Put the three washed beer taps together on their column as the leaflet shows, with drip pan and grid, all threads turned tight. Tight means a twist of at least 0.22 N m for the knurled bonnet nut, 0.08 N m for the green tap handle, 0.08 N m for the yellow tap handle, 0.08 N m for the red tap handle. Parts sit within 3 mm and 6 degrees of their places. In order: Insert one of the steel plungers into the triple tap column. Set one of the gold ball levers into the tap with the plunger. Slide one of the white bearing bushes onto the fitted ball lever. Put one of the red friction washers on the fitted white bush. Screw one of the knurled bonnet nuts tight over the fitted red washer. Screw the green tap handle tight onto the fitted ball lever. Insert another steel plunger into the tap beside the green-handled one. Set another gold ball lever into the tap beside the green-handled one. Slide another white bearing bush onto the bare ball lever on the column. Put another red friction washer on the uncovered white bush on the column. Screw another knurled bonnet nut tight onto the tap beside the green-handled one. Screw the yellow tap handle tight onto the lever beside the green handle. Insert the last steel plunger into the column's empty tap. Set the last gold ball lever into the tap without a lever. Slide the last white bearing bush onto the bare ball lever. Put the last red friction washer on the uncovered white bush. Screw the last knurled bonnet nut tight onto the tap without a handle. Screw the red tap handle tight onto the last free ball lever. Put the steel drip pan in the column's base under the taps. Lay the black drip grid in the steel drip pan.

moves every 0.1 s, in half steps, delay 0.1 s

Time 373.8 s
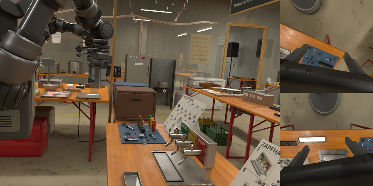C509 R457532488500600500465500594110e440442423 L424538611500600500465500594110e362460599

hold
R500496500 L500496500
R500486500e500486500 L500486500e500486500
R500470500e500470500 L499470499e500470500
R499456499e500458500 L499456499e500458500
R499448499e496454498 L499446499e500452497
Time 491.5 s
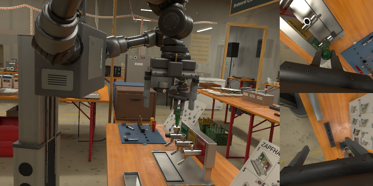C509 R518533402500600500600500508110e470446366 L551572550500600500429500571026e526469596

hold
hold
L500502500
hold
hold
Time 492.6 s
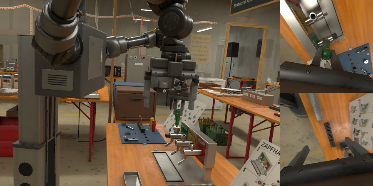C509 R518533402500600500600500508110e470446366 L551572550500600500412500548025e527470596

hold
hold
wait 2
L499490501
L500476500
L501458501500492500500
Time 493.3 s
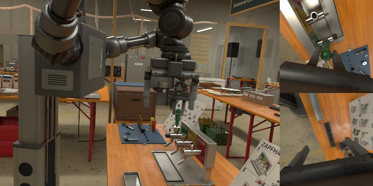C509 R518533402500600500600500508110e470446366 L551572550500600500411500546035e527470596

L501446504500480500506
L501448510500456500500
L499460517500430500500
L491488525500408500500
L479514530500396500500e490516534
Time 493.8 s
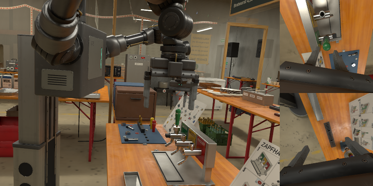C509 R518533402500600500600500508110e470446366 L551560552500600500401500517041e523464600

L470532536500392500500e490526539
L466536537500390500500e489532543
L463538537500392500500e487534545
L463540537500388500500e487536542
L465540536500390500500e486534541
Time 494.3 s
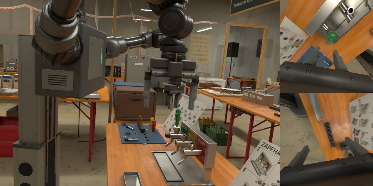C509 R518533402500600500600500508110e470446366 L544567561500600500429500429041e520471610

L463540537500388500500e483534540
L465538536500392500500
L463538537500390500500
L463538537500390500500
L463540537500390500500e478530535
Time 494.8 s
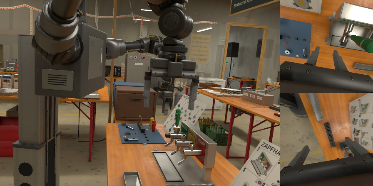C509 R518533402500600500600500508110e470446366 L535577570500600500520500402041e516480621

L465540536500392500500
L463538537500390500500
L463538537500390500500
L465538538500390500500e471526533
L465540536500390500500
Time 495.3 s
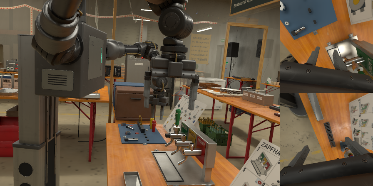C509 R518533402500600500600500508110e470446366 L525587580501600500593499463041e509489631

L463540537500390500500
L466540537500390500500
L468538539500392500500
L466540537500390500500
L468540536500392500500
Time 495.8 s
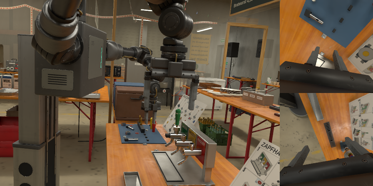C509 R518533402500600500600500508110e471446366 L517598589500600500582500557041e500497639

L466540537500390500500
L469540537500392500500
L471542533500404500500
L476542527500422500500
L485536516500452500500
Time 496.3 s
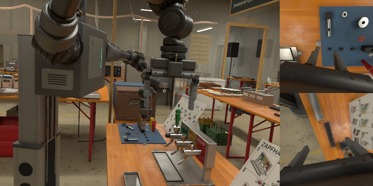C509 R518533402500600500600500508110e471446366 L508609599500600500501500600041e490504645

L494526508499476499500
L499512501499492499500
hold
hold
L497500506500516500500
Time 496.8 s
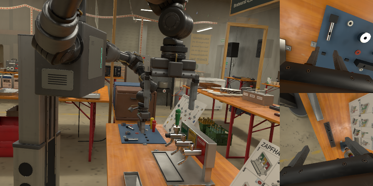C509 R518533402500600500600500508110e471446366 L506614601500600500477500597041e487507646

L494500517500534500500
L489498532500562500500
L483496546500586500500
L480496552500602500500
L478496556500606500500
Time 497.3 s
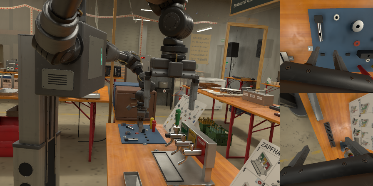C509 R518533402500600500600500508110e471446366 L504614607500600500518500598041e481506650

L478496556500610500500
L478496556500610500500
L481498556500612500500
L478498556500612500500
L478496556501612499500
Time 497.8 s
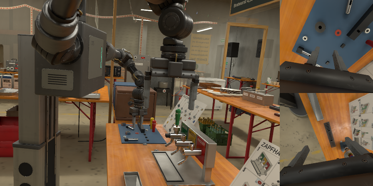C509 R518533402500600500600500508110e471446366 L499613621500600499591500541041e467503656

L480496554501608499500
L480496557501610499500
L480496557500610500500
L478496556500610500500
L480496554500610500500e462494503
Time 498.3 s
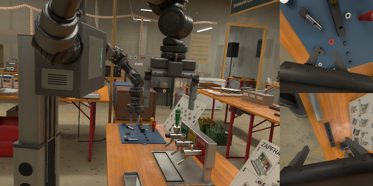C509 R518533402500600500600500508110e471446366 L493612636500600500584500446041e455500658

L478498556500610500500e462496503
L480498557500610500500e466496502
L480496554500610500500e467496500
L480496554501610499500
L480496554501610499500
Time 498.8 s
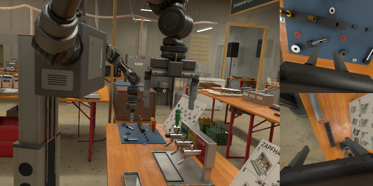C509 R518533402500600500600500508110e470446366 L488612651500600500501500400041e445499659

L478498556500608500500
L483504549500594500500
L487512539500578500500
L492516524500552500500
L495516513500526500500
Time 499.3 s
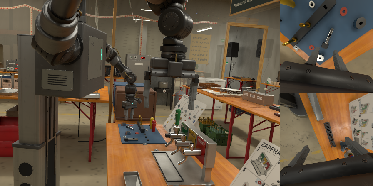C509 R518533402500600500600500508110e470446366 L484612664500600500424500435041e442497660

hold
hold
hold
L500500500
L500502500
L500510500
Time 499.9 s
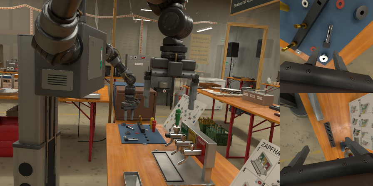C509 R518533402500600500600500508110e470446366 L483614665500600500417500444041e443497660

L500522500
L499538499
L499548499
L501548499
L500542500
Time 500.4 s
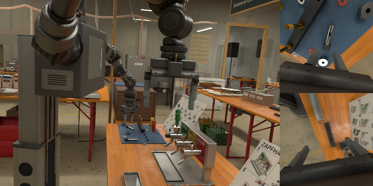C509 R518533402500600500600500508110e470446366 L483622665500600499417500444041e449500659

L499528499
L499514499
L500504500
hold
hold
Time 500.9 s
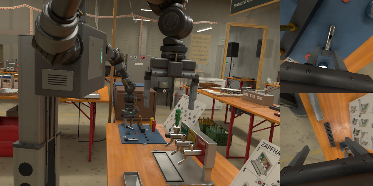C509 R518533402500600500600500508110e470446366 L483628665500600500417500444041e455503658

L500500500500500500492
hold
hold
L500500500500500500492
hold
L500500500500500500492
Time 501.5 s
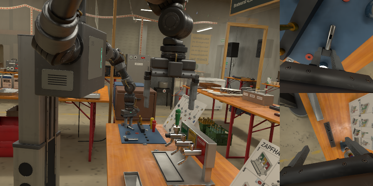C509 R518533402500600500600500508110e470446366 L483628665500600500417500444028e455503658

hold
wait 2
L500500500501498499492
hold
L500500500501500501500
hold
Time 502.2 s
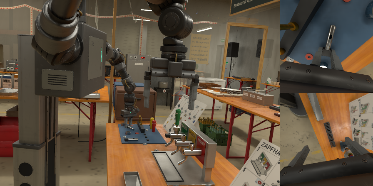C509 R518533402500600500600500508110e470446366 L483628665501600500418501443025e454503658

hold
L499490499500500500500
L500478494
L508464473500494500500
L516456447500488500500
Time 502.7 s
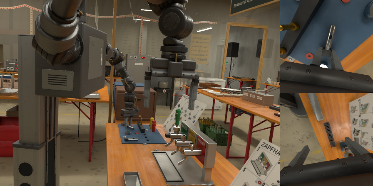C509 R518533402500600500600500508110e470446366 L483626665500600500418500443025e453502659

L526456413500482500500
L534462389500476500500
L538466374500472500500
L540468370499472501500
L540468367499472501500
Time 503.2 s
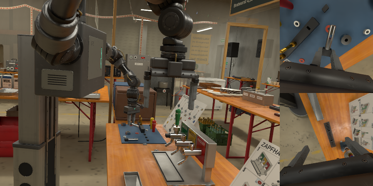C509 R518533402500600500600500508110e470446366 L490616642500600501429501430025e452500659

L538468368500472500500
L538468368500470500500
L537468370500470500500
L538468368499470501500
L538470368499472501500e634518432
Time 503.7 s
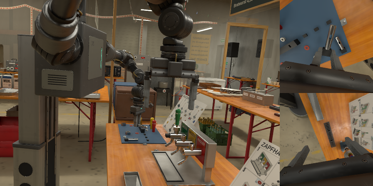C509 R518533402500600500600500508110e470446366 L500608608500600501449501414025e474506653

L540470370500472500500e639514414
L538468371500470500500e635504401
L537468370500470500500e636482382
L537468367500470500500e632460363
L538468371500470500500e611454358
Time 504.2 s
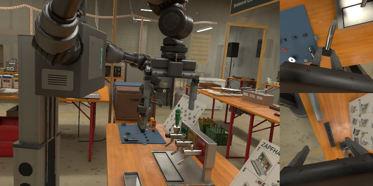C509 R518533402500600500600500508110e470446366 L509600574500600500472500404025e509508630

L538470368500470500500
L537472370500472500500e573460361
L537478370499472499500e557460362
L537486373499472499500
L535496377499474501500
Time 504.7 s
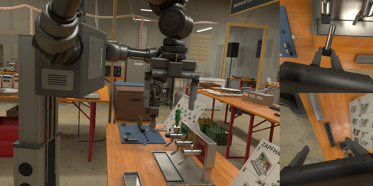C509 R518533402500600500600500508110e470446366 L519593541500600501498501400025e531497593

L529510402499480501500
L521524434499486499500
L510536466499492499500
L503540492
L500532503
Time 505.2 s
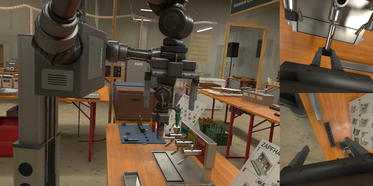C509 R518533402500600500600500508110e470446366 L526596518500600500514500401025e535501572

L500520503
L500510500
hold
L500500500
hold
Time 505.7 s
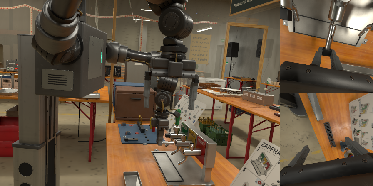C509 R518533402500600500600500508110e470446366 L526602518500600500515500401025e535505571

hold
hold
L501498501
L504498502
L508498500500500503500
L513498502
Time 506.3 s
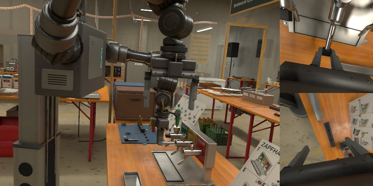C509 R518533402500600500600500508110e470446366 L526602519500600500515500401025e535505572

L511498503
L507498502
L503498500
hold
hold
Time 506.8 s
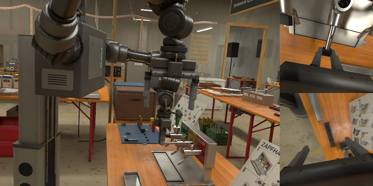C509 R518533402500600500600500508110e470446366 L529601519498600500514500401025e535504572

L510500502
L523500504
L539500507
L551498507e501488501
L554498508e501488499
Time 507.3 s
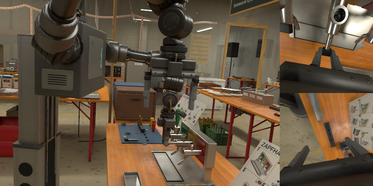C509 R518533402500600500600500508110e470446366 L534601520498600500514500401025e535504573

L548500507e500492503
L532500505
L520498504
L510498502
L504498502500498500513
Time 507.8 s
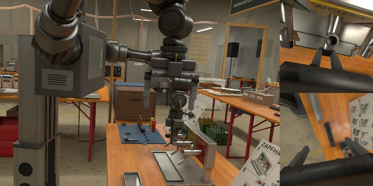C509 R518533402500600500600500508110e470446366 L543601521498600500514500401025e535502573

L503498500
hold
L500500500
hold
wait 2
L500490500
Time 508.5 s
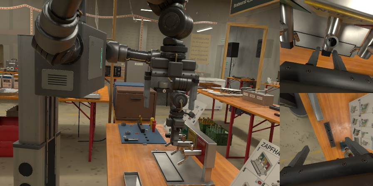C509 R518533402500600500600500508110e470446366 L544601521499600500515500401038e535502573

L497478500
L484458504500490500500
L467444512500478500492
L449444534500460500500
L439454557500446500500
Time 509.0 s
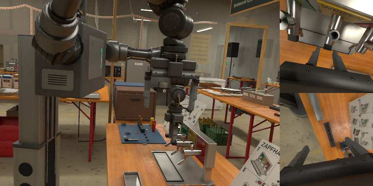C509 R518533402500600500600500508110e470446366 L541594522499600500522500403038e535498576

L446476589500436500495e480476590
L461494616500432500500e470472602
L469506633500428503500e456484623
L473508635500428503500
L471508633500430500500
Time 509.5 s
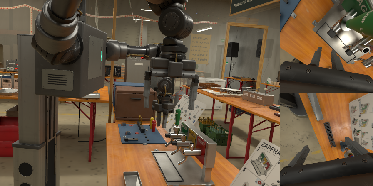C509 R518533402500600500600500508110e470446366 L529588546500600499571500430029e529492601

L473508638501430499500
L473510635501432501500
L473510635501430501500
L473510635500430500500
L473510635500430500500
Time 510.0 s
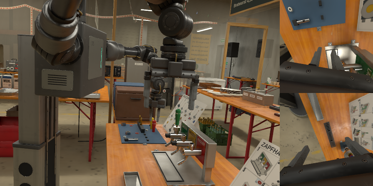C509 R518533402500600500600500508110e470446366 L522590581500600499599500485029e506495634

L474510636501430501500
L474510634503432500500
L474512634503432500500
L474512634503430500500
L476512635500430500500
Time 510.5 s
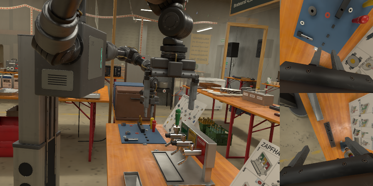C509 R518533402500600500600500508110e470446366 L515593616500600499589500547029e475497653

L476512635500430500500
L474512636501430499500
L477512631503432500500
L478518617501440501500
L484522594500452500500
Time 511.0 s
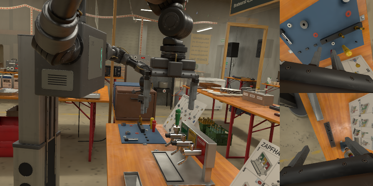C509 R518533402500600500600500508110e470446366 L508596651500600500544500590029e455498658

L489522559501470499500
L495518530503484500500
L500512508
hold
hold
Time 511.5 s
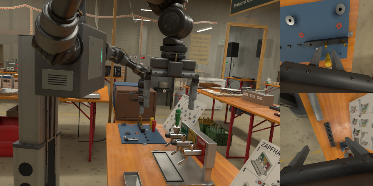C509 R518533402500600500600500508110e470446366 L506601665500600500520500598029e455499659

hold
hold
hold
L501510499
L501522499
L501540499
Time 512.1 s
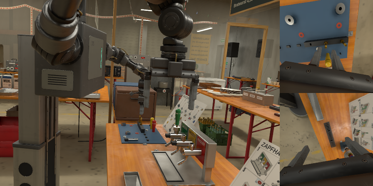C509 R518533402500600500600500508110e470446366 L506602665500600500520500598029e455499658

L503552497
L501552499
L500544500
L500528500
L500514500
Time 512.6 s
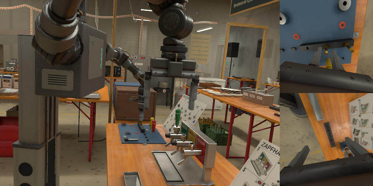C509 R518533402500600500600500508110e470446366 L507614665500600500520500598029e462502657

L500504500
hold
hold
L500500500500500500492
hold
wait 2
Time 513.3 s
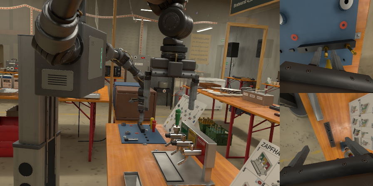C509 R518533402500600500600500508110e470446366 L507616665500600500520500598028e463503657

L500500500500500500492
hold
L500500500500500500495
hold
L499500499500500500497
